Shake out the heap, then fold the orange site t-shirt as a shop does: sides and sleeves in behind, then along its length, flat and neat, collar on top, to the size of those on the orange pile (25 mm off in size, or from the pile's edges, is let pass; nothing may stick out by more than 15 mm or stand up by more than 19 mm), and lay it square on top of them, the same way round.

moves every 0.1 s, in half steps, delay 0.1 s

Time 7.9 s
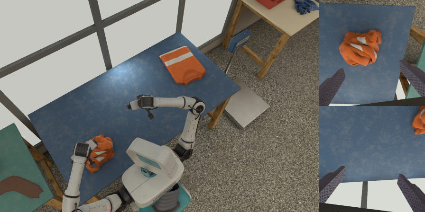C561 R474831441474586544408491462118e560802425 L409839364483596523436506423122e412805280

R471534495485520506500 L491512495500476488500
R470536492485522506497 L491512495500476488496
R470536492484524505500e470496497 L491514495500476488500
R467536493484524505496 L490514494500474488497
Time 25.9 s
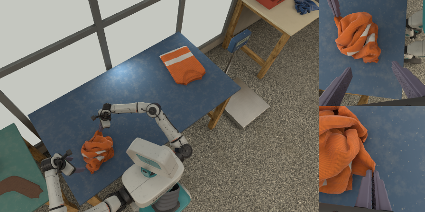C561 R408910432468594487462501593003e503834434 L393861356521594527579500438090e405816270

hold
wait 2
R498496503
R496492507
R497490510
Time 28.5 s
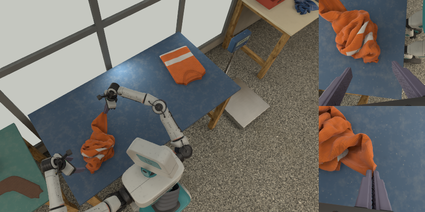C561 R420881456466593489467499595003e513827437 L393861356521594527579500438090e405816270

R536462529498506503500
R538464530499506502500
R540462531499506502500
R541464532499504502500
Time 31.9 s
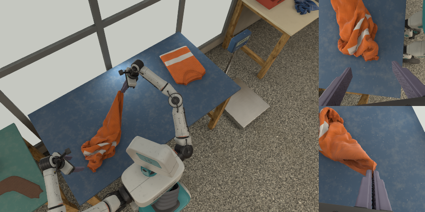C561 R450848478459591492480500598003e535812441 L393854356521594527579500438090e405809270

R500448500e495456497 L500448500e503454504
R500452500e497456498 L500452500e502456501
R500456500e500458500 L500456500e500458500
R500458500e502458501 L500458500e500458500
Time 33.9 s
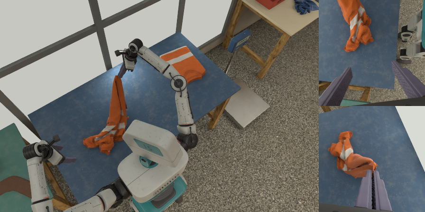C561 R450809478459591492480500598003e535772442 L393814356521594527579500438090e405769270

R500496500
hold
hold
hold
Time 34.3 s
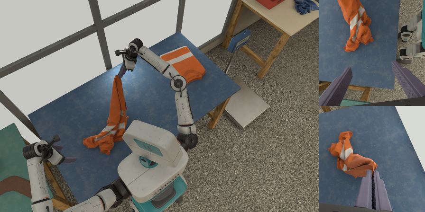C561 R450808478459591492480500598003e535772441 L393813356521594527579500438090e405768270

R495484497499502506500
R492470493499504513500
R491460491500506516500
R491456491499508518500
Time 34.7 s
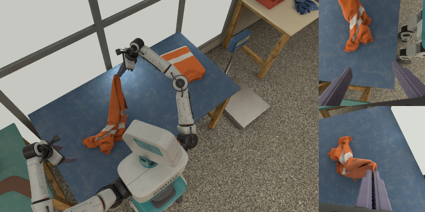C561 R449803477452587493483498598003e539771441 L393813356521594527579500438090e405768270

R487450490498508520500
R485446489499508522500
R485440489498510524500
R486438488497510526500
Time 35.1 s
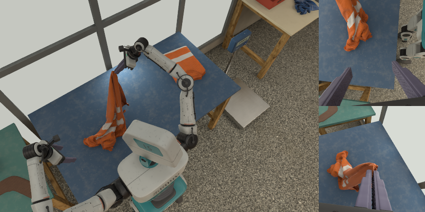C561 R446792474438579496490497599003e546769441 L393813356521594527579500438090e405768270

R486436488499510527500
R484436488500512525500e534486489
R484432488499512527500e530486487
R486434488499510527500
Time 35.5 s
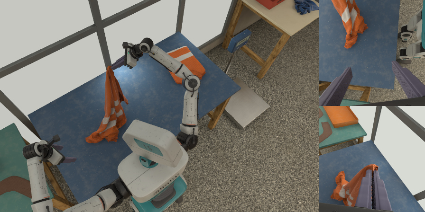C561 R442777472424565501499496600003e553767439 L393813356521594527579500438090e405768270

R488436489499510527500
R488436489500510525500
R488438489498510524500
R488442489499508522500
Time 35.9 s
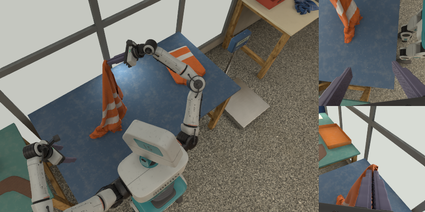C561 R439764469414550507507498600003e558766437 L393813356521594527579500438090e405769270

R489446491500508521500
R491452492500508521500
R492458493499506518500
R494464494499506513500
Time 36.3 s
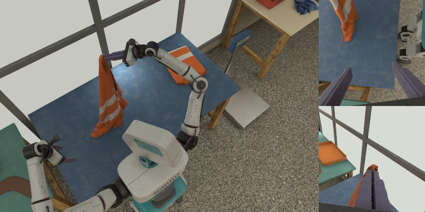C561 R437753467408537512512500599003e561765436 L393813356521594527579500438090e405769270

R496480495500504509500
R499494497
hold
hold
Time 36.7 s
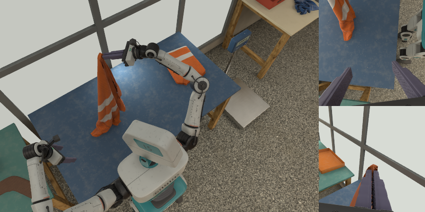C561 R437750467407533513514500599003e562764436 L393813356521594527579500438090e405769270

hold
hold
hold
hold
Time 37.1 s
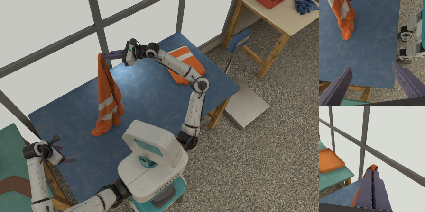C561 R437750467407533513514500599003e562764436 L393813356521594527579500438090e405769270

hold
hold
hold
hold
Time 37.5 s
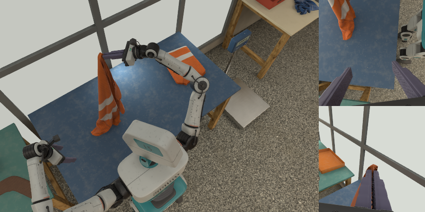C561 R437750467407533513514500599003e562764436 L393813356521594527579500438090e405769270

hold
hold
hold
hold
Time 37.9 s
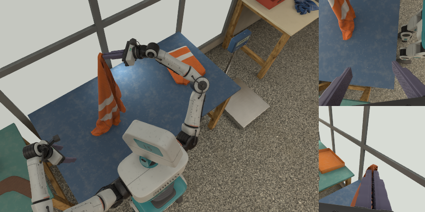C561 R437750467407533513514500599003e562764436 L393813356521594527579500438090e405769270

hold
hold
hold
hold
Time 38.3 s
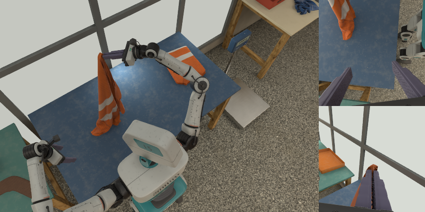C561 R437750467407533513514500599003e562764436 L393813356521594527579500438090e405769270

hold
hold
hold
hold
hold
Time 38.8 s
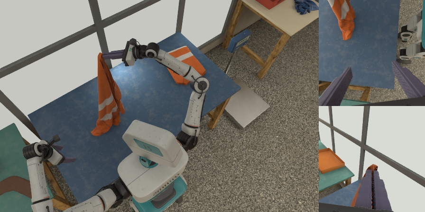C561 R437750467407533513514500599003e562764436 L393813356521594527579500438090e405769270

hold
hold
hold
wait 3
R500492500506502497500 L503496504504500497500
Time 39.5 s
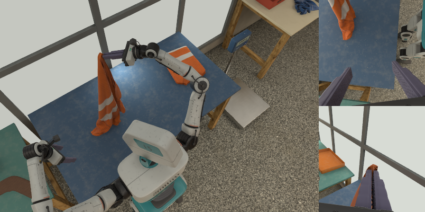C561 R437750467407533513514500599003e562764436 L393813356521594527579500438090e405769270

R501486498514502496500 L503494506507498495500
R500482496516502495500 L503492506510498494500
R501480498518502496500e496480482 L505492507510498494497
R501478498521504496500 L506490510511496492500
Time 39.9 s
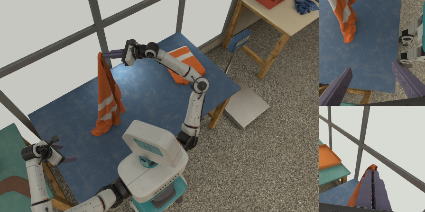C561 R437748466408535518515490598003e560761433 L394812357524592533579501439090e404771268

R502476497522504494500 L505490512514496492496
R502474497524504495500 L505488512514498492500
R501472498525504493500 L507488513514498492500
R504470497526504494500 L507486513517496491500
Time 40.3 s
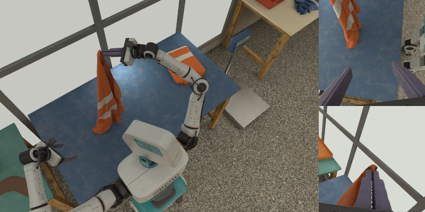C561 R437742466410535526517473595003e559757428 L395810360529586542581502441090e403775265

R504470497527504492500 L507486513518496489500
R503468495529504493500 L507486513518496489497
R502468497529504493500 L507486513517496491496
R504466497529504493500 L507484516518496489500
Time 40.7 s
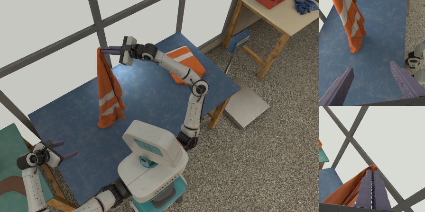C561 R438736465413534536517453586003e557753424 L396807363533578553583503444082e401782261

R504464497530504492500e487490486 L507484516518496489500
R502464497532506493500e488492489 L506482515518496489500
R502466497532506493500e489490487 L507482513518496489496
R503464495532504493500e489488487 L508484514518496489500
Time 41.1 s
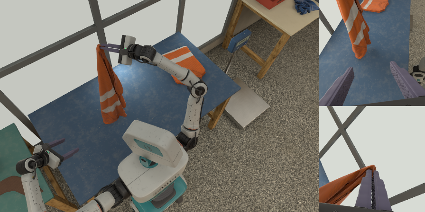C561 R438728465417530546516433572003e555751420 L398803366537567564585503447078e398789259

R503462495532504493500e490492490 L507484516519496487500
R503462495530504492500e488494493 L506482515519496487500
R503464495530504492500e490496494 L505482512518496489497
R503466495529504493500e491496491 L507484513518496489500
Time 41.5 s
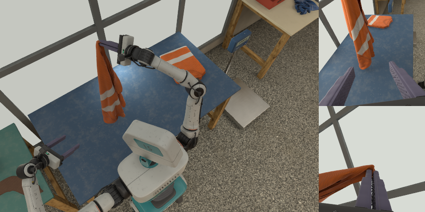C561 R439720464420524555513417555003e552749419 L399799369541554574587503450075e396799258

R503464495529504493500e491496491 L507484513518496489500
R503464495529504493500e493494492 L505484512517496491500
R502468497529504493500e493496496 L505484512517496491500
R502468497529504493500e491500500 L505484512517498491500
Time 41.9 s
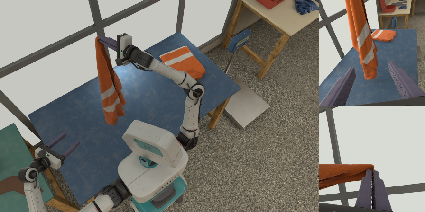C561 R440713463423516562509407535003e550749417 L401795372542541581588502453075e392814260

R502470497526504494500e489500503 L503484511515498490497e481572530
R502470497524504495500 L504486509514496492500
R500472496522504494500 L506488510513496493500
R503474495521502496500 L504488509511498492500
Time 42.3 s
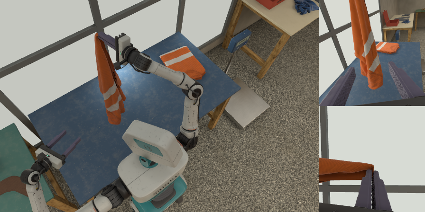C561 R440706462426508567504401516003e548748416 L402792374542528586590501456072e389827266

R503476495521502496500 L503488506511498492500
R502478497518502496500 L502490505510498494500
R500482496514502496500e495500502 L502492505509498496500
R501490498508502498500 L501494503506498497497
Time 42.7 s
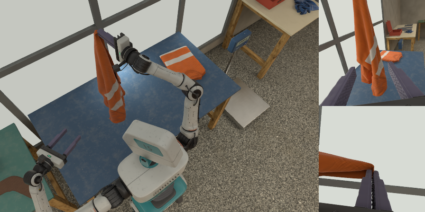C561 R440701461427501568501400502003e548748415 L402790376542519589590500457072e389833268

hold
hold
hold
hold
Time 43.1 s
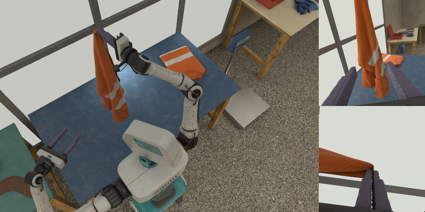C561 R441700461427500569500400500003e548748416 L402789376541517589591500458069e389834268

hold
hold
hold
hold
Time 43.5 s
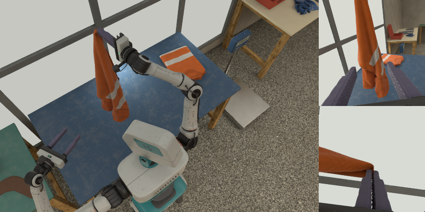C561 R441700461427500569500400500003e548748416 L402789376541517589591500458069e389834268

hold
hold
hold
hold
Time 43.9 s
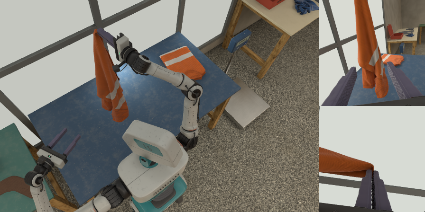C561 R441700461427500569500400500003e548748416 L402789376541517589591500458069e389834268

hold
hold
hold
hold
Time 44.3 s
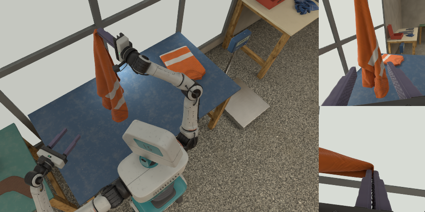C561 R441700461427500569500400500003e548748416 L402789376541517589591500458069e389834268

hold
hold
hold
hold
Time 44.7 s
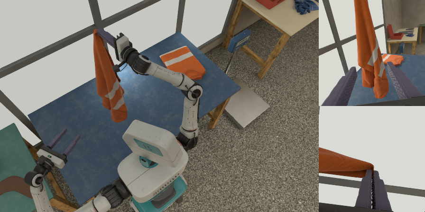C561 R441700461427500569500400500003e548748416 L402789376541517589591500458069e389834268

hold
hold
hold
hold
hold
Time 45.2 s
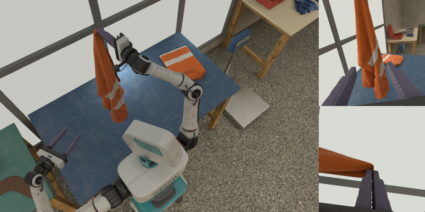C561 R441700461427500569500400500003e548748416 L402789376541517589591500458069e389834268

hold
hold
hold
hold
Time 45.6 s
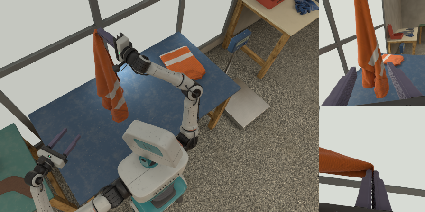C561 R441700461427500569500400500003e548748416 L402789376541517589591500458069e389834268

hold
hold
hold
hold
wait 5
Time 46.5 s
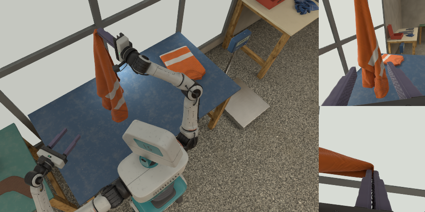C561 R441700461427500569500400500003e548748416 L402789376541517589591500458069e389834268

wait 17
R499500497506498497500
R497502496511494492500
R497502494514494492500
R497502494516494493500
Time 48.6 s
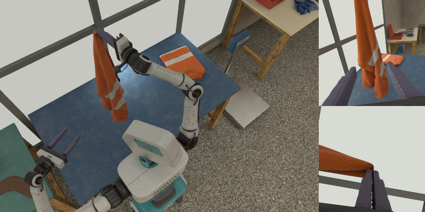C561 R440701460425499567496400493003e549748417 L402789376541517589591500458069e389834268

R497504494518492492500e509510521
R497504494519492490500
R496504495520492488500e508514523
R496504491520490488500
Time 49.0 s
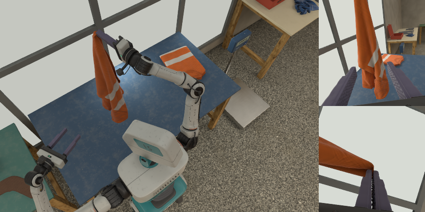C561 R439702458421495562489403478003e552751421 L402789376541517589591500458069e389834268

R496506491520490488500
R496506491523490488500
R496506491524490486500
R494506490524490486500
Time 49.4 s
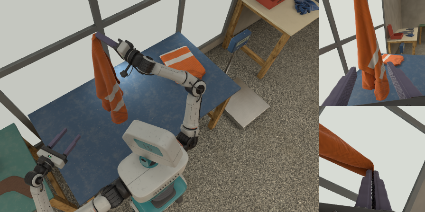C561 R438703457416494555482410461003e554753425 L402789376541517589591500458069e389834268

R494506490526488487500
R496508491527488485500
R496508491527488485500
R494508490527488485500
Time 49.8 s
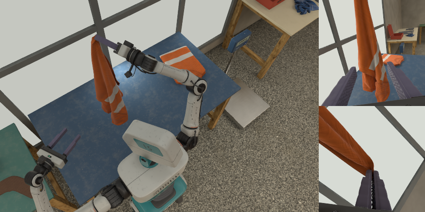C561 R437705455411493546476421443003e556756428 L402789376541517589591500458069e389834268

R492508489527488485500
R494508490527490485500
R496508491527490485500
R497508489527488485500
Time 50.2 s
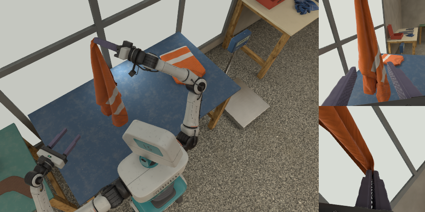C561 R436707452407496537474438427003e556759431 L402789376541517589591500458069e389834268

R497508489526488487500
R496510491526490487500
R494510490527490485500
R494510490527490485500
